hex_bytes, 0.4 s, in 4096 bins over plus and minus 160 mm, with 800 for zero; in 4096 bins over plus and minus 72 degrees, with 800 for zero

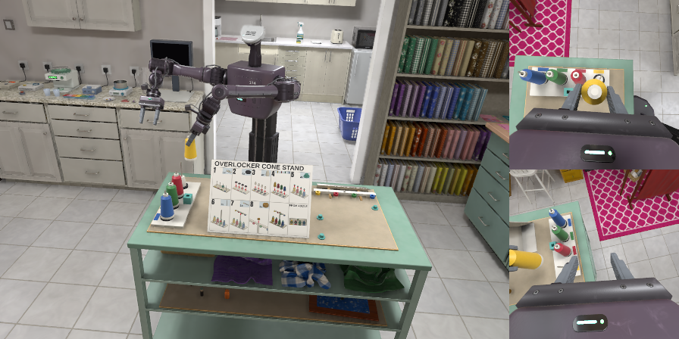R -490 649 1707, -12 82 -56, -98 0 21, 61. L -278 710 1629, -50 87 6, 12 0 99, 47. Base. Camera 1808, 2 46 89, 100 -4 0

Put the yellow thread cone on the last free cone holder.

80080080080080080071A800800800800800800A1883A86A74F
